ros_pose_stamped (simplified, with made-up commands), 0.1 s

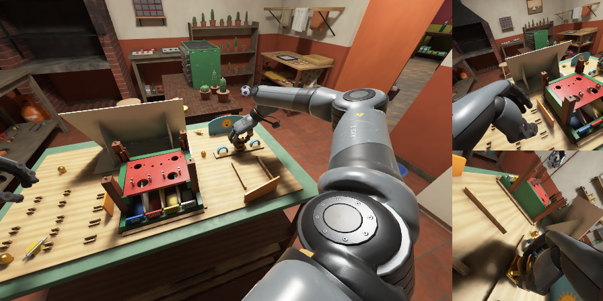R 573 -517 73, 22 -9 -97, 36 93 0, 36, tips 17 20 124, 26 72 125, 6 73 125, -13 40 62. L 591 144 247, -16 -39 -91, -93 37 0, 30, tips 16 -24 124, 26 -70 125, 6 -70 125, -13 -40 66. Base. Head -39 40. Camera 117 -55 554, 59 -49 -64, -64 -77 0
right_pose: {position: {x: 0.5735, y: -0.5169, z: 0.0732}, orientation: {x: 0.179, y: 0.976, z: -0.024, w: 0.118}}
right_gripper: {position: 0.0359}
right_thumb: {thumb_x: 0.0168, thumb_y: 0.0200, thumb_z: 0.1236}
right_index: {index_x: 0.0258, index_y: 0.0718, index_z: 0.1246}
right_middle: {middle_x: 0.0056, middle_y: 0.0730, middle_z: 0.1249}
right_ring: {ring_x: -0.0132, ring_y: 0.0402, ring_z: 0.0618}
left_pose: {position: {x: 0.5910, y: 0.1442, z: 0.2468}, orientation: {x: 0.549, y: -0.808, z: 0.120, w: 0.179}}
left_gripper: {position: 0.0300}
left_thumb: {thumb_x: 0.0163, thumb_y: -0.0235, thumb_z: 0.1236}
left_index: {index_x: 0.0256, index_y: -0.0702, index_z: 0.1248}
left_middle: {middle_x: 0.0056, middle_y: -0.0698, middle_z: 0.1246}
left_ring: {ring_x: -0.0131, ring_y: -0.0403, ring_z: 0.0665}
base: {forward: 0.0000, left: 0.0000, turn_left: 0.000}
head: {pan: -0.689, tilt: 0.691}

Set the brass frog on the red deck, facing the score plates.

right_pose: {position: {x: 0.5728, y: -0.5163, z: 0.0783}, orientation: {x: 0.179, y: 0.976, z: -0.024, w: 0.119}}
right_gripper: {position: 0.0209}
right_thumb: {thumb_x: 0.0208, thumb_y: 0.0581, thumb_z: 0.1095}
right_index: {index_x: 0.0239, index_y: 0.0527, index_z: 0.1194}
right_middle: {middle_x: 0.0056, middle_y: 0.0543, middle_z: 0.1182}
right_ring: {ring_x: -0.0132, ring_y: 0.0402, ring_z: 0.0602}
left_pose: {position: {x: 0.5901, y: 0.1448, z: 0.2473}, orientation: {x: 0.549, y: -0.808, z: 0.121, w: 0.179}}
left_gripper: {position: 0.0296}
left_thumb: {thumb_x: 0.0164, thumb_y: -0.0235, thumb_z: 0.1236}
left_index: {index_x: 0.0258, index_y: -0.0695, index_z: 0.1248}
left_middle: {middle_x: 0.0056, middle_y: -0.0699, middle_z: 0.1245}
left_ring: {ring_x: -0.0133, ring_y: -0.0406, ring_z: 0.0663}
